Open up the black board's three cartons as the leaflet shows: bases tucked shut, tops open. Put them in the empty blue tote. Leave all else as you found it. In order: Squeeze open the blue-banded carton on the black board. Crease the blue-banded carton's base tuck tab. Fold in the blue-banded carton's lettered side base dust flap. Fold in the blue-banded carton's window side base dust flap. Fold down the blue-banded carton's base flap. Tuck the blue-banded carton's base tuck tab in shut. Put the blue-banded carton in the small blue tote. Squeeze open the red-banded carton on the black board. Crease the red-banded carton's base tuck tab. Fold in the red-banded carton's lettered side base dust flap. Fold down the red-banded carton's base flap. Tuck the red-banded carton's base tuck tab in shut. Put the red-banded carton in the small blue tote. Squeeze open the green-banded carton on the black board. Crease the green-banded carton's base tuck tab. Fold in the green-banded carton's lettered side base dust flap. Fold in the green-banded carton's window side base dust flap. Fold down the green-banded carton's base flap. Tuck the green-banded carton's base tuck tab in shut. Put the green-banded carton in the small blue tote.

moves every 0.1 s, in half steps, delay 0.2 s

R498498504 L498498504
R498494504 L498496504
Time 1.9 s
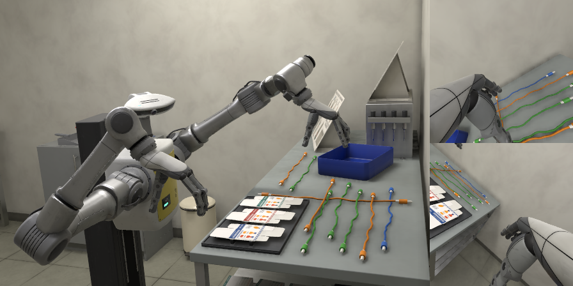C512 R472593508500600500597500476104t509490633i525612635m507613635r489613631e389607509 L580583604500600500403500524104t509510633i525388635m506387635r489387631e532553692

R499488502e500490500 L498488504e500492496
R499478502e500480500 L496478503e500482496
R498468504e500470500 L496468503e500472496
R498460504e500464500 L498462504e501466494
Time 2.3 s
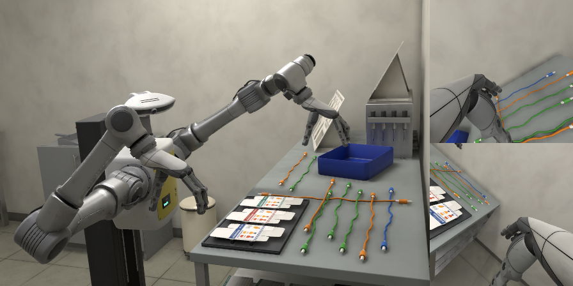C512 R472592507500600500597500476104t509490633i525612635m507613635r489613631e389606509 L581581604500600500403500524104t509510633i525388635m506387635r489387631e532552692

R498452504e500456500 L499452502e499460493
R498446504e503450499 L499446502e497456492
R496446503e503448499 L498444504e497454492
R497448501e500452500 L498450504e498456495
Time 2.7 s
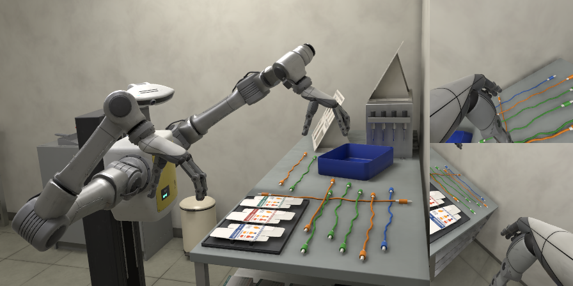C512 R472583508500600500597500476104t509490633i525612635m507613635r489613631e389598509 L581572604500600500403500524104t509510633i525388635m506387635r489387631e532544692

R499454502e500454500 L498456504e500458496
R498456504e500456500 L498456504e500460496
R498456504e500458500 L498456504e500460496
R498454504e500456500 L498454504e499460493
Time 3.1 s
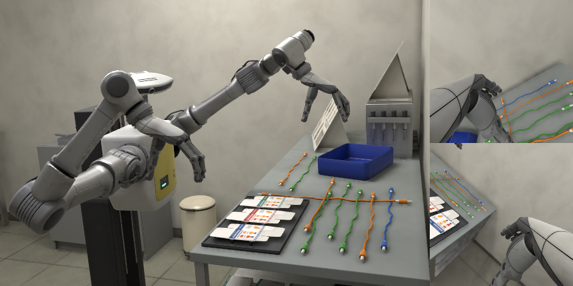C512 R472572507500600500597500476104t509490633i525612635m507613635r489613631e389587509 L580561604500600500403500524104t509510633i525388635m506387635r489387631e532534692

R498456504e500458500 L498458504e501462494
R498456504e500458500 L496458503e501462494
R499454502e500456500 L498456504e499460493
R499458502e500458500 L498456504e498462495
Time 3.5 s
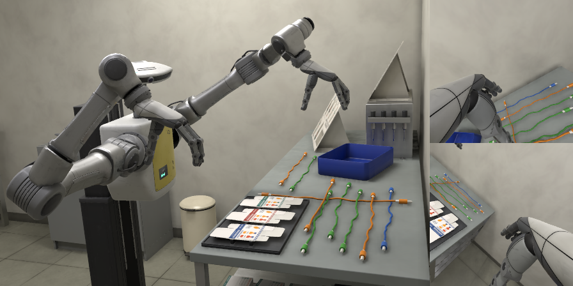C512 R472563508500600500597500476104t509490633i525612635m507613635r489613631e389578509 L580552604500600500403500524104t509510633i525388635m506387635r489387631e532525692

R498462504e500462500 L498460504e501464494
R498460504e500462500 L498460504e501462494
R498456504e500458500 L498458504e501460494
R498454504e500456500 L498454504e499460493
